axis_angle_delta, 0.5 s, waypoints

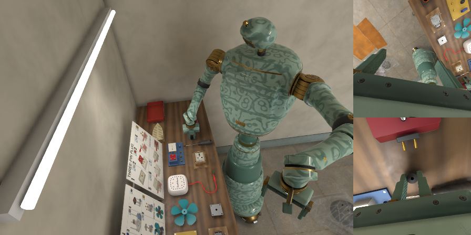R 210 -320 873, -2 -1 -100, -70 71 0, 22. L 548 364 1314, 0 0 -100, 0 -100 0, 110. Base. Camera 969 378 2037, -50 -54 -68, -66 74 -11

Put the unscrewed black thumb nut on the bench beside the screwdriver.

right position: -0.1 0.0 -1.0; rotation: -0.09 -0.48 -0.87 1.1; gripper: 1.2
left position: 0.0 0.0 0.0
base: 0.0 0.0 0.0
